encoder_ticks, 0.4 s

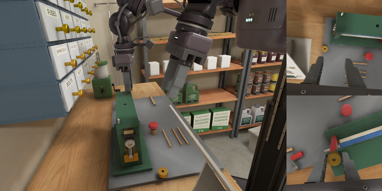R joints 113 5 -130 72 -60 33 -7, 574 -55 186, 0 0 -100, 25 97 0, 29. L joints 113 48 -107 119 -74 -4 -20, 491 168 246, 34 -4 -94, 0 -100 4, 40. Torso joints 843. Base. Camera 596 495 371, -12 -92 -38, -99 16 -7
3334,2104,570,2872,1367,2419,1964,29,3336,2596,835,3403,1204,1999,1825,40,843,0,0,2048

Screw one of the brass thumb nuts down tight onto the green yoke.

3334,2107,572,2873,1368,2418,1966,21,3336,2596,834,3403,1204,1999,1825,40,843,0,0,2048
